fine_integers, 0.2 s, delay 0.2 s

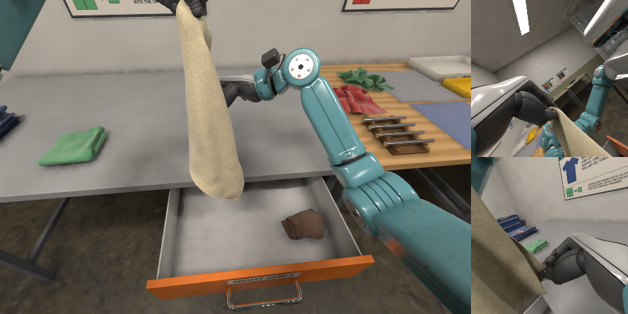R 564 29 1012, -42 72 -55, 86 51 2, 0, tips 15 37 124, 21 48 125, 5 45 125. L 496 11 1217, -31 -59 -75, 23 72 -66, 0, tips 16 -40 124, 22 -50 125, 4 -43 124. Base. Head -6 46. Camera 190 -8 1265, 69 -7 -72, -10 -99 0
56421,2890,101169,-10881,-19365,-6066,0,1469,3725,12442,2092,4820,12490,452,4547,12456,49579,1111,121664,-4864,-27131,9963,0,1622,-4003,12425,2184,-4952,12542,394,-4316,12357,0,0,0,-1012,7993

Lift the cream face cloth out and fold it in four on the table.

60537,1063,102653,-10274,-21335,-6091,0,2010,7630,10273,1814,2312,11018,528,3358,11652,49586,-367,120572,-6163,-28125,8990,0,2073,-7809,10240,1745,-2259,11074,585,-3294,11664,0,6,-1,-1021,8008
